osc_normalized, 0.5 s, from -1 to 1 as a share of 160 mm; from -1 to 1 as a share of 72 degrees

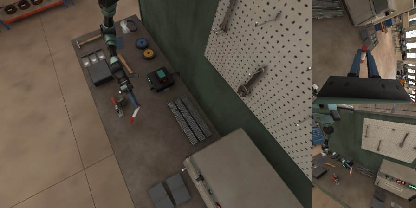R 444 -105 349, 83 4 -55, 51 -44 74, 16. Camera 862 -130 1200, -40 13 -91, 45 89 -7

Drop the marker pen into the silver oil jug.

[-0.594, -0.172, -0.243, 0.382, -0.040, -0.377, 1.00]
